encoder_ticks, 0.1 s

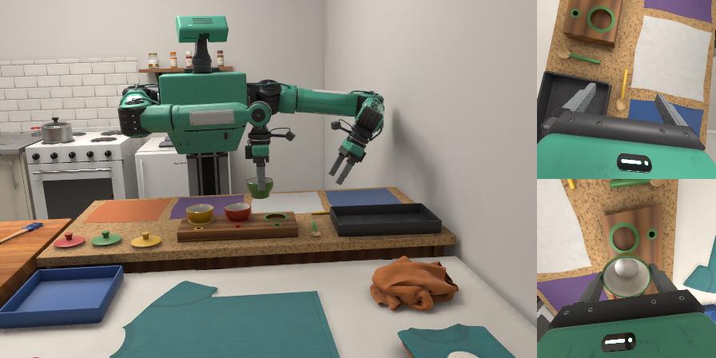R joints 88 -3 -88 76 -93 92 -5, 563 151 143, 0 -1 -100, 100 -10 0, 81. L joints 55 79 -57 105 112 -80 105, 492 407 130, -4 -50 -86, -100 10 -1, 110. Torso joints 660. Base. Camera 1919 -21 503, -96 14 -25, 15 99 -3
3045,2014,1049,2914,985,3095,1986,81,2670,2951,1398,3242,3326,1136,3248,110,660,0,0,2048

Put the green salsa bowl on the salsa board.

3035,1962,1039,2845,974,3079,1968,77,2671,2951,1398,3243,3326,1136,3249,110,660,0,0,2048
